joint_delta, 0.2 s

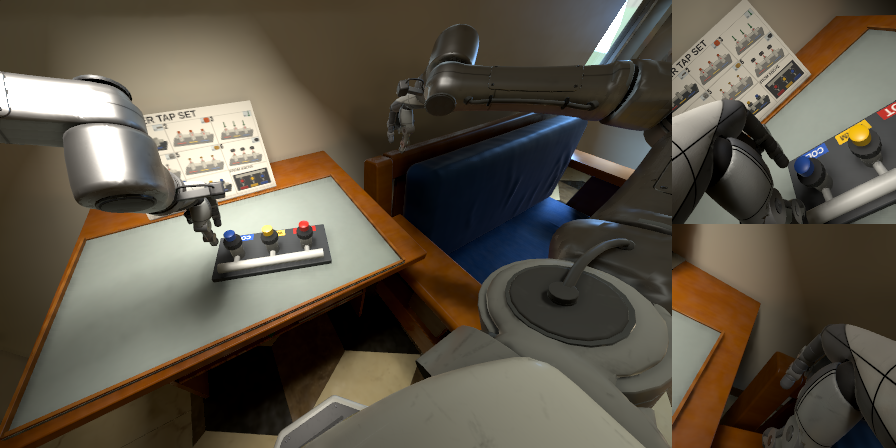R joints 69 104 -62 124 75 -65 61, 569 -483 228, 0 0 -100, 97 -26 0, 29, tips 14 20 134, 17 82 135, 7 47 80, -11 43 71. L joints 117 50 -100 115 -105 58 -95, 536 19 164, 0 0 -100, -97 23 0, 22, tips 14 -24 134, 17 -78 135, 7 -47 80, -11 -44 71. Torso joints 622. Base. Camera 127 -42 504, 62 -35 -70, -49 -87 0

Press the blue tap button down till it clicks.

R501500500499501499499500t500499500i500500500m500500500r500500499 L550545509535560515476513t498510500i499490500m500500500r500500500 T499 B500500500
